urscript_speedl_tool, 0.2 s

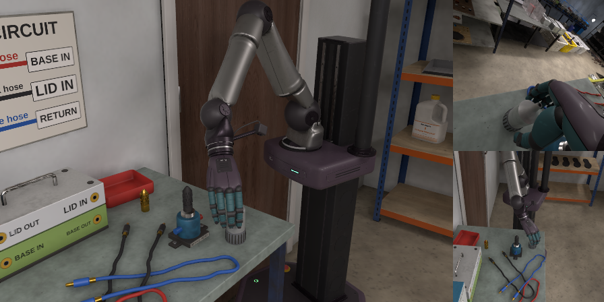R 19 514 885, 7 100 0, 11 -1 -99, 60, tips 15 9 124, 21 85 126, 4 84 125, -13 85 121, -28 87 109. Base. Camera 582, 0 37 93, 100 0 0

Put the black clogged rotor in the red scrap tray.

speedl(in_tool([0.010, -0.002, -0.140, 0.00, 0.00, 0.00]), a=5)
rq_move(113)
set_thumb([0.000, 0.029, 0.000])
set_index([0.000, -0.024, -0.005])
set_middle([0.000, -0.030, 0.000])
set_ring([0.000, -0.025, 0.000])
set_little([-0.001, -0.031, 0.001])
set_base([0.000, 0.000, 0.00])
